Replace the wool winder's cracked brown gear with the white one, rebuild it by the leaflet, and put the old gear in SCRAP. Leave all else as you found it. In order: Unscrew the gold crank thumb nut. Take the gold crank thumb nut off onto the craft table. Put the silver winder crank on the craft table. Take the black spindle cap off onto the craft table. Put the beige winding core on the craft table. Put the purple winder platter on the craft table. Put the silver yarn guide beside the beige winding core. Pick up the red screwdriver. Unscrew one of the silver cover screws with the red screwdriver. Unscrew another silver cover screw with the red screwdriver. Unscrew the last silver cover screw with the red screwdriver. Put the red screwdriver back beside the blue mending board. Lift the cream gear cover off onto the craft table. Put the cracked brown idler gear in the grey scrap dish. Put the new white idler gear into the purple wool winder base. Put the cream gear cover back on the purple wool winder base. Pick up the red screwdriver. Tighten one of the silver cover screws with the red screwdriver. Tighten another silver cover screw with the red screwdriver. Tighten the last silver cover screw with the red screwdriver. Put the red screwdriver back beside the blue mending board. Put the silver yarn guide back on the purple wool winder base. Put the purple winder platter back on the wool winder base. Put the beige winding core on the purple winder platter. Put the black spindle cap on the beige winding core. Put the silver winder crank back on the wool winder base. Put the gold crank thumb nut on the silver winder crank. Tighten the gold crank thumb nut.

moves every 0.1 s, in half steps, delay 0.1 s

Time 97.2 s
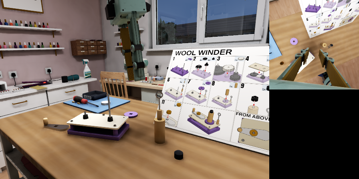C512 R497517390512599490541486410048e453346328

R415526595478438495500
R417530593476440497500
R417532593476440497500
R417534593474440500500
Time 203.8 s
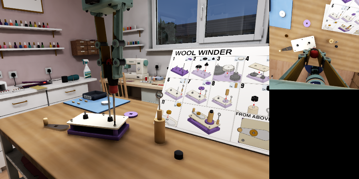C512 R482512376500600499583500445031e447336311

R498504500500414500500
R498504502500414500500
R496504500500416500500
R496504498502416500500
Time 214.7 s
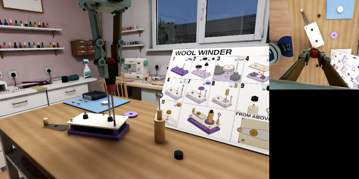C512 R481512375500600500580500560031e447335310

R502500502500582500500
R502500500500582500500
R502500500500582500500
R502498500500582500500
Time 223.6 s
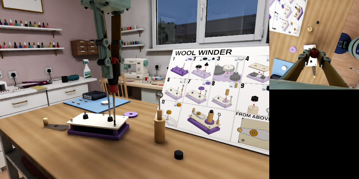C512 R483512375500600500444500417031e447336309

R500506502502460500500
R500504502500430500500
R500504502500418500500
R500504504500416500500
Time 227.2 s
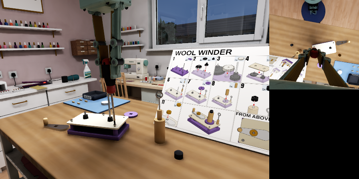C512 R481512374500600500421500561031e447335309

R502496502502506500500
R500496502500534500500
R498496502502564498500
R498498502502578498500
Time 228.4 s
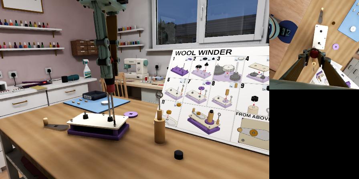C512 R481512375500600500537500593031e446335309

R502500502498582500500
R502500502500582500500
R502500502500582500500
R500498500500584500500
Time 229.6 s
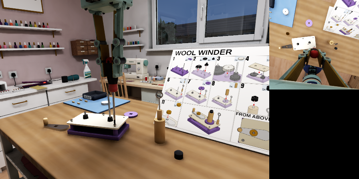C512 R482512376500600500582500442031e447336310

R498504502500448500500
R498504500500422502500
R498504500500414500500
R498504500500414500500
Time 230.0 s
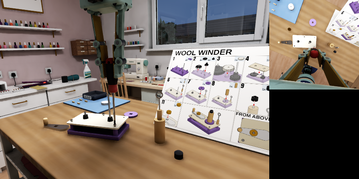C512 R482512376500600500595500467031e447336310

R496502498500414500500
R498504498500414500500
R498504498500414500500
R498502498500414500500
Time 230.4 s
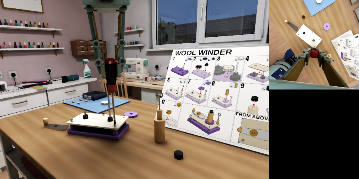C512 R482512376500600500596500529031e447336310

R498502500500416500500
R498502498500416500500
R500502498500416500500
R500502498500418500500
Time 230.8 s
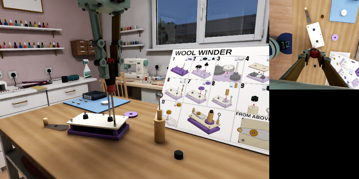C512 R481512375500600500561500579031e447335310

R500502500500420500500
R500502500500444500500
R500502500500476500500
hold
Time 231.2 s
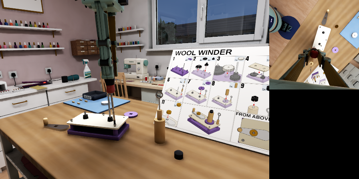C512 R481512375500600500513500599031e447335310

hold
R500492504
R501482510498500498500
R498476536496504494500
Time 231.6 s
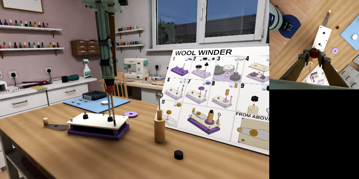C512 R481512375500600500511500599031e446335309

R494480564491510490500
R488492597487514485500
R481502617487516481500
R473512624487516477500
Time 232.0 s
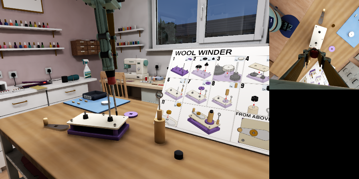C512 R480507387506600494518505598031e443338317

R469518622489518477500
R463522620493518474500
R457524617493516474500
R448526611493516474500
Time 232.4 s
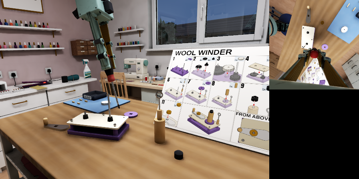C512 R474510413520596481532512594031e436351342

R444528609493516474500
R438530604492514472500
R434532598492514472500
R431532592494512474500
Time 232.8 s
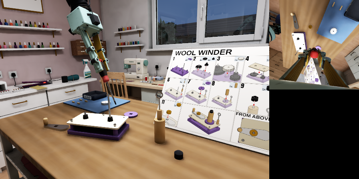C512 R462515435533590470546512588031e425370365

R431534586494512474500
R429534580494512474500
R426536574497510476500
R428536566497508476500
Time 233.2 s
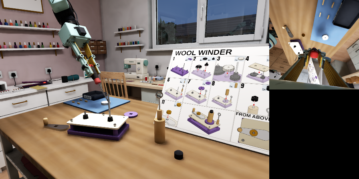C512 R447521454545581462557508582031e411394384

R431536558497508478500
R443536547497506482500
R464532530497504488500
R481524515
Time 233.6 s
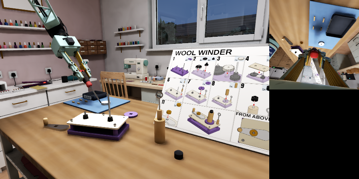C512 R433528467553573456563501578031e399418397

R492512506500500498500
R498502500
hold
hold
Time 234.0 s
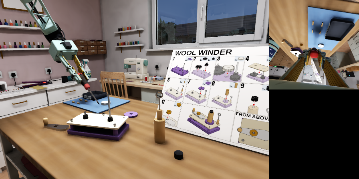C512 R430531469555571455563500577031e396425399

hold
hold
hold
R498514500
R494530500
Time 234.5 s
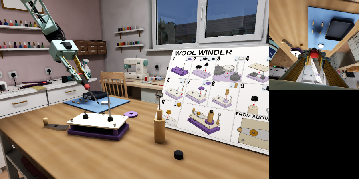C512 R430531469555571455563500577031e397424399

R486544509
R477548517
R473554524
R475558521502500500500
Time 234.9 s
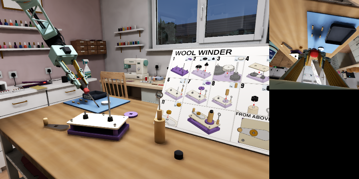C512 R428539470555570454564500577031e395432401

R481560517
R485558513
R488548509
R492538506
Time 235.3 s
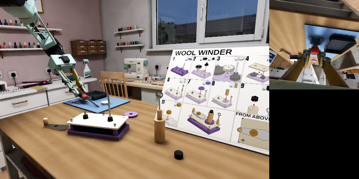C512 R423551474555570454564500577031e392446405

R494526504
R496522504
R498514502
hold
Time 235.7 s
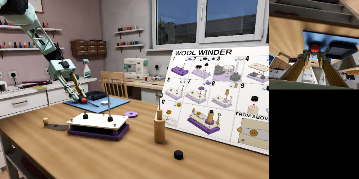C512 R422557475555570454564500577031e391452406

hold
R500502500502500502517
R500502500500500502500
hold
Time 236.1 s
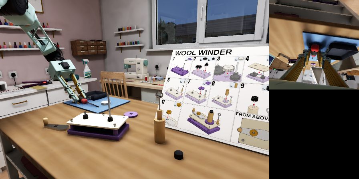C512 R422557475555570455564500577031e391451406

hold
hold
hold
hold
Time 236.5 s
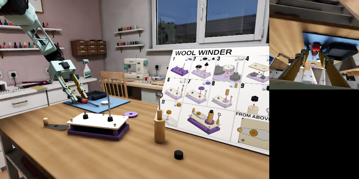C512 R422558475555570455564500577048e391451406

hold
R505480490502500502500
R511464479502498506500
R520456463505496512500
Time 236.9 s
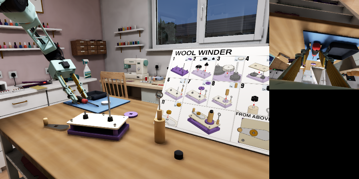C512 R423556474554571455564500577048e391449405

R525466452505496516500
R531468442507496516540
R532472438509496520540
R536476428509496521540
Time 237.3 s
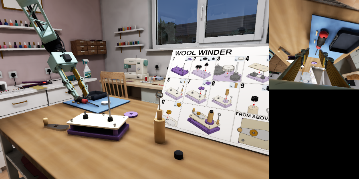C512 R428549463550577461560502580050e396424399

R540476424507494524540
R543480417507494524540
R547482411509492525532
R550484403512492527500
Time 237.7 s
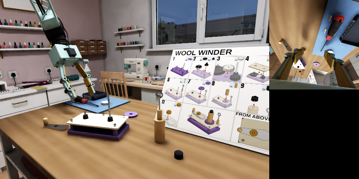C512 R437545446540586469554505584105e406397386

R554486395514490529500
R558490388514490529500
R561492384514490529500
R561496384514488529500
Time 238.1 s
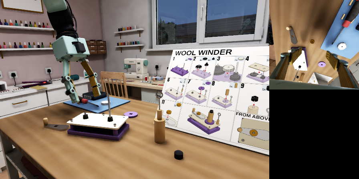C512 R448543423525595482546505589116e420373368

R561500384514488529500
R558504390514488527500
R553510405513490523500
R542514423509492518500
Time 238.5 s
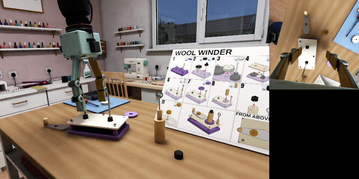C512 R460544400508600496536501593116e437358349

R529518448505496512500
R514516471500498508500
R505510488
R502502498498500500500
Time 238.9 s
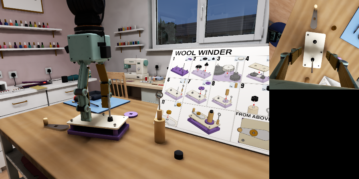C512 R466547390500600501532499595116e448355343

hold
R500500500
hold
hold
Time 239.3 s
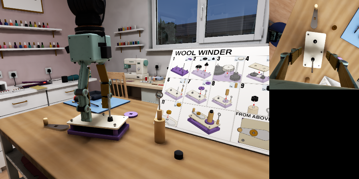C512 R466547390500600500532500595116e449355343

hold
R500514500500498500500
R500526498
R500532498
R500526498
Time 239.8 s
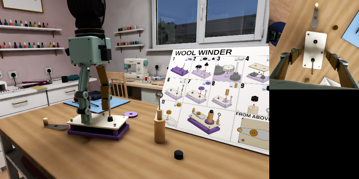C512 R466550390500600500532500595116e449357345

R500518500
R500512500
hold
hold
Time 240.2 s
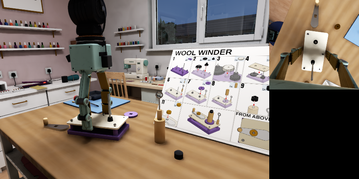C512 R466554390500600500532500595116e451360348

R500500500
R500500500500500500481
hold
hold
hold
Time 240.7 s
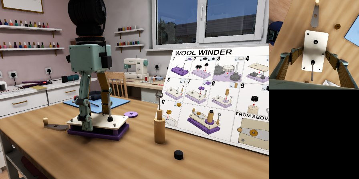C512 R466554390500600500532500595112e451360348

hold
R500500500500500500495
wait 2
R500498500
R500496500
R500494500
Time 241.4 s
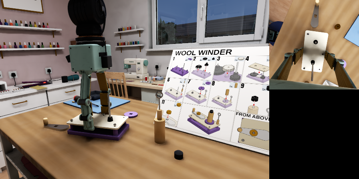C512 R466554390500600500532500595099e451360348

hold
hold
hold
R500486500
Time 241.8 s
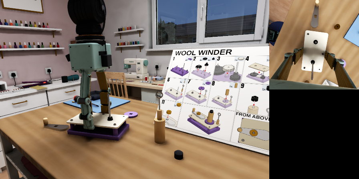C512 R466553390500600500532500595099e450359348

R500466500
R500434500
R500408500
R498394500
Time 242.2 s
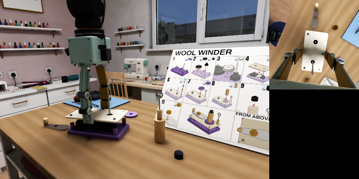C512 R466546390500600501532499595099e448355342

R502396502
R513418517498504502500
R530442536498510502500
R554480567498520500500
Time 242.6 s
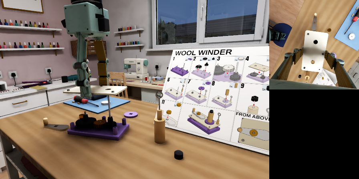C512 R466525391500600501533499595099e443343327

R571510588498526500500
R578542598500528500500
R576564594502526498500
R565584582506522496500
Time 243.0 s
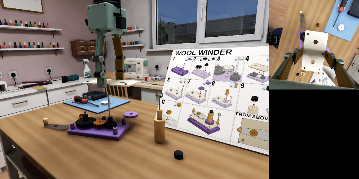C512 R480525407498600498548503588099e451352337

R556598569506520496500
R543608550506514496500
R528608532506510496500
R515594519
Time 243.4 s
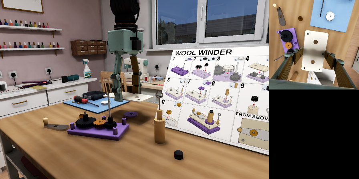C512 R491545421498600497560504580099e462370355

R506570508506502496500
R500544502
R498526498
hold
